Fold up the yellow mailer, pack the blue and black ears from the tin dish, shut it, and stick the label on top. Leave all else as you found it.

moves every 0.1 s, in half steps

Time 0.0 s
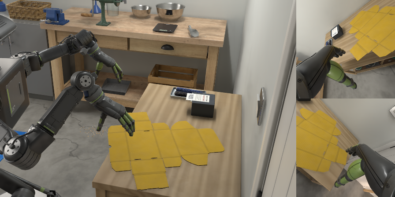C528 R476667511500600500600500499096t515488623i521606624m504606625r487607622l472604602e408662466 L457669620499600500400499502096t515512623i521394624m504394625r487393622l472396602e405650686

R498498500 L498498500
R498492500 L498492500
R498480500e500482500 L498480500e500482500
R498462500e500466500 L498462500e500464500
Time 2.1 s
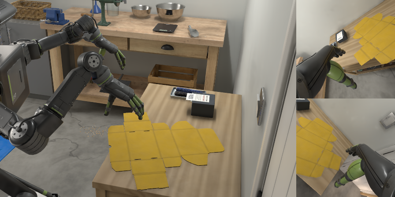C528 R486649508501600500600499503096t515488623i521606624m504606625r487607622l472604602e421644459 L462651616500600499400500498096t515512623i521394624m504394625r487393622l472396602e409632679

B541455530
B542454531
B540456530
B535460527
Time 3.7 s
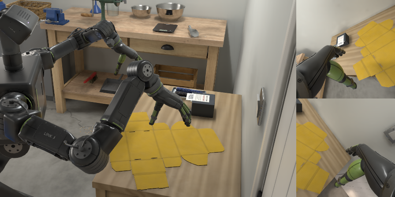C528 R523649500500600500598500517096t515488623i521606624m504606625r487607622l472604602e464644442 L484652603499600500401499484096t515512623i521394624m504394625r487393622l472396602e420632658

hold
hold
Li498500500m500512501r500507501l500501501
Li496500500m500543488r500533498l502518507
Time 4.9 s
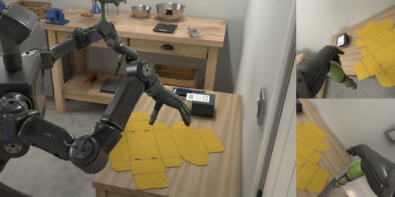C528 R523649500500600500598500517096t515488623i521606624m504606625r487607622l472604602e464644442 L484652603499600500401499484072t515512623i515394624m506457574r490460567l479461560e420632658

Ri496500500m500457488r500467498l502482507 Lr500500498
Ri495500500m502442464r502439474l505451500
Rm502457455r502445453l507438474
Ri498500500m502481466r504470452l505457455
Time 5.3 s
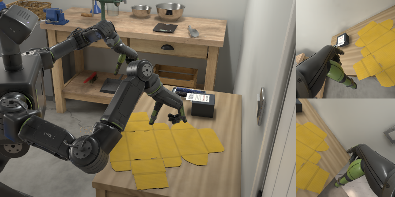C528 R523649500500600500599500517072t515488623i516604624m506546586r490542586l477544591e464644442 L484652603499600500401499484072t515512623i515394624m506457574r490460566l479461559e420632658

Rr502495472l503486462
Rm500498493r500499488l501500480
Rm500500495r500500495
R498498500l501500496
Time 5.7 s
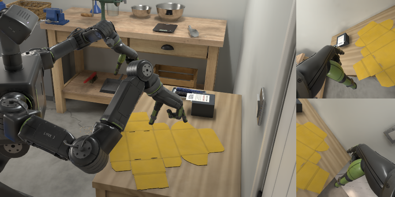C528 R523649500500600500599500517072t515488623i515605624m506544575r490540567l479539561e464644442 L484652603499600500401499484072t515512623i515394624m506457574r490460566l479461559e420632658

R496500503m500500499
R495504509504496501500l500500499
R492510515507494505500
R489512520509492507500e500502500
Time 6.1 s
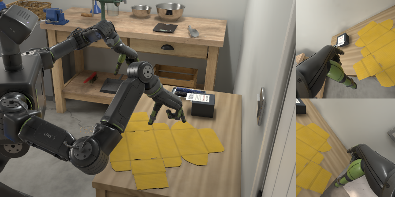C528 R522651502498600503598502520072t515488623i515606624m506544575r490540566l479539560e464645442 L484652603499600500401499484072t515512623i515394624m506457574r490460566l479461559e420632658

R486516526511490508500e497504496
R483518533516490512500e497504496
R478522540518488515500e497506496
R472524543523486517500e497508496
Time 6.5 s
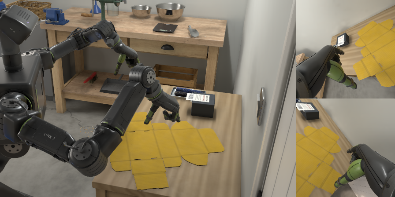C528 R518656510488598515595508529072t515488623i515606624m506544575r490540566l479539560e464646442 L484652603499600500401499484072t515512623i515394624m506457574r490460566l479461559e420632658

R466524547525486519500e495514495
R463522552529486522500e495518497
R457520555532486526500e495518497
R454516555535488529500e495514495
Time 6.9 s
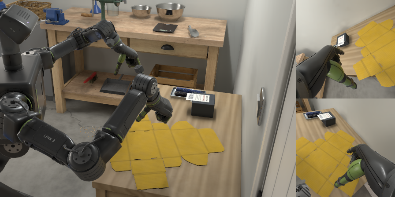C528 R509660522469589533590516542072t515488623i515606624m506544575r490540566l479539560e463649441 L484652603499600500401499484072t515512623i515394624m506457574r490460566l479461559e420632658

R450510558539490533500e493512491
R450502556542494536500e493516493
R449494554545496542500e493522495
R453486551547500546500e493524497
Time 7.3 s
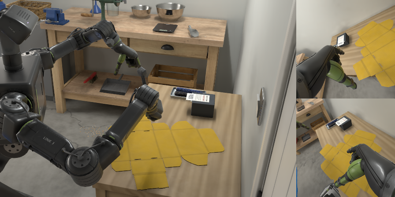C528 R499660534448567552583524551072t515488623i515606624m506544575r490540566l479539560e461652439 L484652603499600500401499484072t515512623i515394624m506457574r490460566l479461559e420632658

R460480546548504550500e491520493
R469472539548508554500e491518493
R481466533547512560500e491520493
R494464525546516566500e491522495
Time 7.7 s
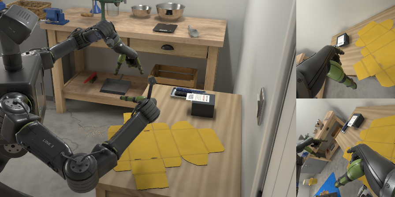C528 R492652545433514573572538558072t515488623i515606624m506544575r490540566l479539560e459657438 L484652603499600500401499484072t515512623i515394624m506457574r490460566l479461559e420632658

R508468513544520577500e487524492
R518474501539522589500e484526490
R530480496535520604500e485528492
R550478495539522612500e487526496
